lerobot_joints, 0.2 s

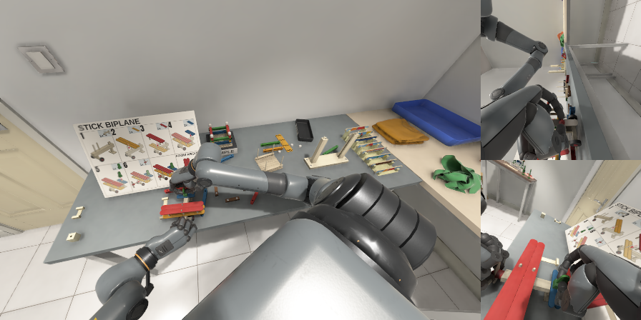R joints 13 40 -34 123 41 -64 11, 493 -78 60, -4 12 -99, 74 67 6, 0, tips 16 36 107, 24 53 109, 6 44 66, -13 42 58. L joints 14 57 -66 128 51 -2 -72, 398 -26 37, 68 -51 -52, 41 86 -31, 3, tips 17 -31 108, 25 -56 110, 6 -45 67, -13 -42 59. Torso joints 637. Base. Camera 111 -49 609, 52 -41 -75, -62 -78 0
{"right_j1.pos": 12.7, "right_j2.pos": 39.9, "right_j3.pos": -33.8, "right_j4.pos": 122.7, "right_j5.pos": 41.4, "right_j6.pos": -63.9, "right_j7.pos": 10.6, "right_grip.pos": 0, "right_thumb_x.pos": 15.7, "right_thumb_y.pos": 36.4, "right_thumb_z.pos": 106.9, "right_index_x.pos": 24.4, "right_index_y.pos": 52.8, "right_index_z.pos": 109.4, "right_middle_x.pos": 5.6, "right_middle_y.pos": 43.9, "right_middle_z.pos": 66.2, "right_ring_x.pos": -13.4, "right_ring_y.pos": 41.6, "right_ring_z.pos": 58.4, "left_j1.pos": 14.3, "left_j2.pos": 57.2, "left_j3.pos": -66.2, "left_j4.pos": 127.8, "left_j5.pos": 50.9, "left_j6.pos": -2.1, "left_j7.pos": -72.0, "left_grip.pos": 3, "left_thumb_x.pos": 16.8, "left_thumb_y.pos": -31.0, "left_thumb_z.pos": 107.8, "left_index_x.pos": 24.7, "left_index_y.pos": -55.9, "left_index_z.pos": 110.3, "left_middle_x.pos": 5.6, "left_middle_y.pos": -44.6, "left_middle_z.pos": 66.6, "left_ring_x.pos": -13.4, "left_ring_y.pos": -41.9, "left_ring_z.pos": 59.1, "t1.pos": 636.6, "forward.pos": 0.0, "left.pos": 0.0, "turn_left.pos": 0.0}

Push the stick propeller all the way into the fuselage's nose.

{"right_j1.pos": 12.7, "right_j2.pos": 39.9, "right_j3.pos": -33.8, "right_j4.pos": 122.7, "right_j5.pos": 41.3, "right_j6.pos": -63.9, "right_j7.pos": 10.6, "right_grip.pos": 0, "right_thumb_x.pos": 15.7, "right_thumb_y.pos": 33.4, "right_thumb_z.pos": 106.9, "right_index_x.pos": 24.4, "right_index_y.pos": 55.8, "right_index_z.pos": 109.4, "right_middle_x.pos": 5.6, "right_middle_y.pos": 43.9, "right_middle_z.pos": 66.3, "right_ring_x.pos": -13.4, "right_ring_y.pos": 41.6, "right_ring_z.pos": 58.3, "left_j1.pos": 14.4, "left_j2.pos": 57.2, "left_j3.pos": -66.3, "left_j4.pos": 127.8, "left_j5.pos": 51.0, "left_j6.pos": -2.0, "left_j7.pos": -71.9, "left_grip.pos": 7, "left_thumb_x.pos": 16.8, "left_thumb_y.pos": -28.6, "left_thumb_z.pos": 107.7, "left_index_x.pos": 24.7, "left_index_y.pos": -58.9, "left_index_z.pos": 110.3, "left_middle_x.pos": 5.6, "left_middle_y.pos": -44.6, "left_middle_z.pos": 66.7, "left_ring_x.pos": -13.5, "left_ring_y.pos": -41.6, "left_ring_z.pos": 58.4, "t1.pos": 636.5, "forward.pos": 0.0, "left.pos": 0.0, "turn_left.pos": 0.0}
